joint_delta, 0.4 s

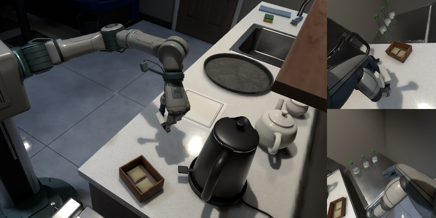R joints 141 47 84 108 64 104 -89, 498 -72 297, 33 58 -75, 70 -68 -21, 93, tips 15 -10 122, 21 103 119, 4 105 123, -13 105 119, -28 101 98. L joints 121 72 75 82 83 91 140, 561 378 110, -13 -4 -99, -90 42 10, 19, tips 15 -18 122, 16 -72 123, 7 -33 70, -8 -29 64, -17 -31 57. Torso joints 716. Camera 925 -83 673, -48 58 -65, 71 70 11

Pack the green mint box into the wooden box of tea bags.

R499501500501500499501500 L503431509607308475706485t501487498i501511499m500500500r500500499l501500501
